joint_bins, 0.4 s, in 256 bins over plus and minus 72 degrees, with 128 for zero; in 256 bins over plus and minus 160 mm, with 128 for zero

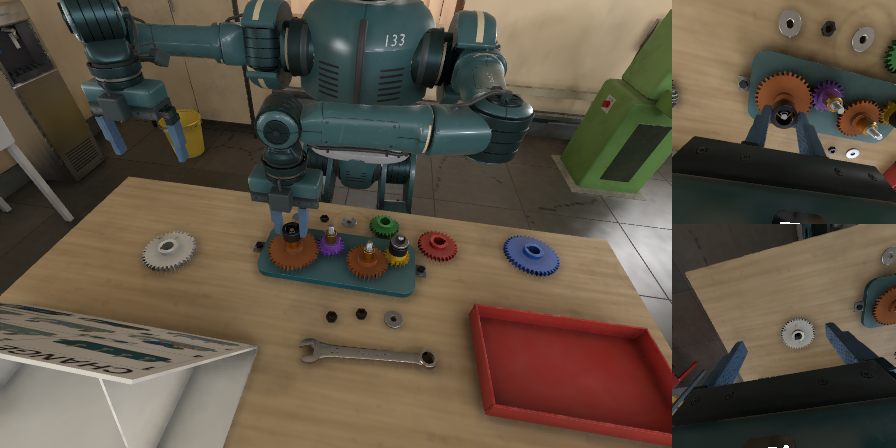R joints 98 76 -77 116 -79 108 -138, 366 -347 182, 0 0 -100, -1 100 0, 110. L joints 91 1 -89 84 -89 91 -97, 415 -81 82, -1 0 -100, 0 100 0, 35. Torso joints 353. Base. Camera 822 56 502, -71 -10 -69, -16 99 3

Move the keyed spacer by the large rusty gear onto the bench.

128 128 128 128 128 128 128 255 131 128 131 127 131 131 128 57 128 128 128 128
